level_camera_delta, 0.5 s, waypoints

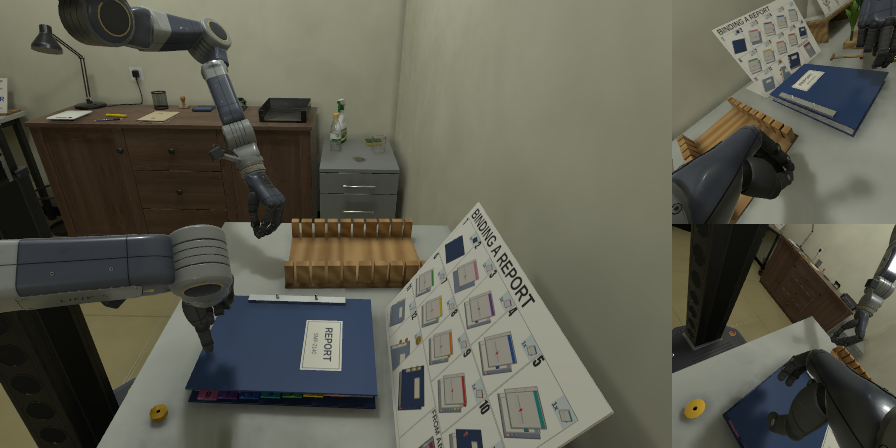R -206 455 470, 1 100 2, -37 -1 93, 45, tips 15 16 124, 24 76 125, 6 76 125, -10 40 66, -21 39 60. L -179 462 809, -20 96 -22, -87 -7 49, 0, tips 15 -42 124, 22 -51 126, 4 -49 125, -12 -51 122, -28 -53 109. Base. Camera 561, 0 48 88, 100 -1 0

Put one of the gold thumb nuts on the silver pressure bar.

R437520422498480501496t500502500i500499500m500499500r500500500l501500500 L500500500500500500501t500497499i499503499m501500500l500500500 B500500500
